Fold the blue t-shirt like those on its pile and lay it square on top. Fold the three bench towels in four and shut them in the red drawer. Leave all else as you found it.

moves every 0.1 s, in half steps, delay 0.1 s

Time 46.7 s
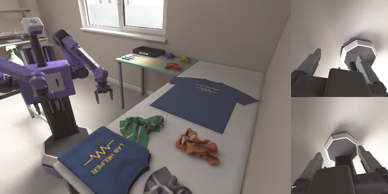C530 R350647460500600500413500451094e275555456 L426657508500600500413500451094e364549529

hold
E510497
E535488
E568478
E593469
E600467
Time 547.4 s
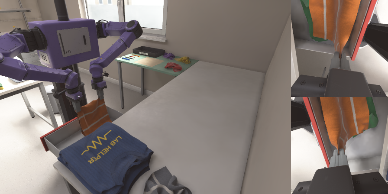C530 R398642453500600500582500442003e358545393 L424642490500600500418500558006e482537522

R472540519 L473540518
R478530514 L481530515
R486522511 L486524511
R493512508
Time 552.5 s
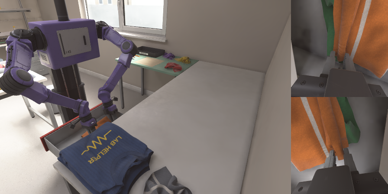C530 R425680434529594480576465446024e370568401 L449680472528594480424535554024e474563518

R522498483489500486500e490514503 L525498483491500485500
R525496480488500484500 L530496480489500483500
R524492482491500485500 L525494480488500484500
R514482489491500489500 L516484488
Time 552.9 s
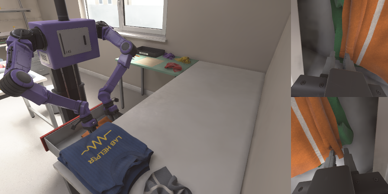C530 R428679431536590474573456448024e369570402 L454679469536590474427544552024e473564517

R502472499 L503472498e509490505
R495466506 L497466502499500498500
R494468505 L494468505
R495474504 L495474504
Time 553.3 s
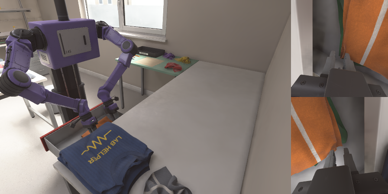C530 R428674432538588472572453449024e368568400 L454674469538588472428547551024e475561518

R495482504 L497482502
L498490501
R498496501 L498496501
hold
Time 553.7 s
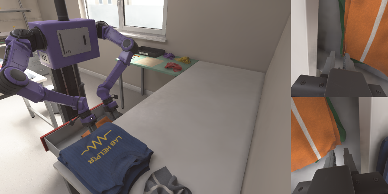C530 R428671432538588473572453449024e367566399 L453671469538588472428547551024e476559518

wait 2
R497492502501500502500 L498492504501500502500
R491482505504500505503 L493482508504500505503
R483468508505500506500 L489468511506500508500
R479458512507500509503 L484458515507500509503
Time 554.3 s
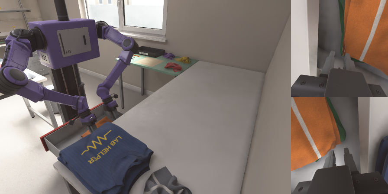C530 R427670432537589474573455448027e366564398 L453670470537589474427545552027e477557518

R473448514509500511500e477464483 L480448520509500511500
R469440516511500514503e474460482 L479440522510500513500
R468436517512500516500 L478434524511500514500
R468434517512500516500 L477434526512500516505e523444523
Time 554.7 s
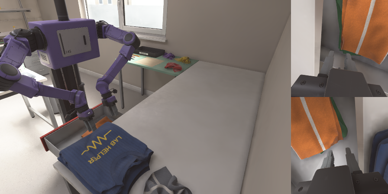C530 R422660435530593479576463446033e361557395 L449660474530593478425537554030e480547520

R469438516509500515500 L477438523511500514500
R473446514508500514503 L480448520510500513500
R480458510506500511500 L485458514507500509500
R485472507505500506500 L490470513506500508500
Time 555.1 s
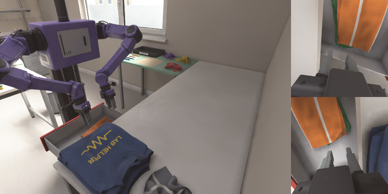C530 R417649437522596484578473444036e358550393 L445649478522596484422527556035e483539524

R492484503
R497492502501500502500
R500498500
L500500500
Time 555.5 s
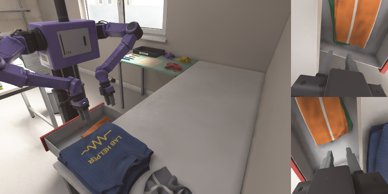C530 R415646438520597486579476444036e357549393 L444646479519597486421524557035e483537525

hold
R500498500 L500498500
R500486497501500502500 L504486502
R502468493502500503500 L508472504501498502500
R505444486504500505500 L516450508504498505500
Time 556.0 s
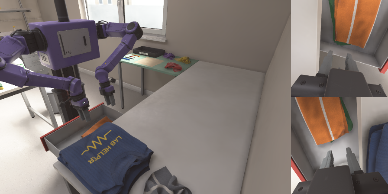C530 R415645438519597486579476444036e356547392 L445645479519597486421524557035e484535526

R507424482505500506500 L523434510505498506503
R508406478506500508500e464448500 L533418513506498508500e520438563
R508396478507500509503e462448499 L539410515506496511500e520440578
R508396478506500511500e464452503 L546412517507496512500e519446584
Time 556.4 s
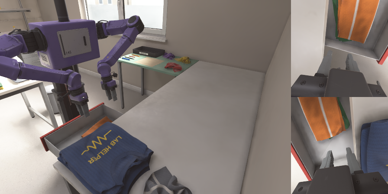C530 R416631434516598489580481443036e350538392 L449633481516598489419519556038e487525535

R507404479506500511500 L551422516507496512500e513456579
R504420482506500511500 L555438516507496509500e512470574
R502434483506500508500 L559452518
R502442483505500506500 L563462517504498505500
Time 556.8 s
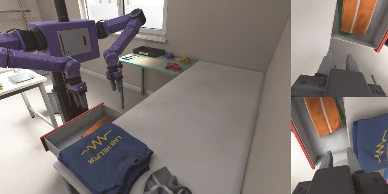C530 R417615431510599493581488442039e345532393 L458620484509599493417511555038e489519549

R502446483 L568466516502498503500
R501448484501500504500 L572470518502496503500
R500452487 L576470517504496502500e504502555
R500452487502500503500 L579474517504496502500
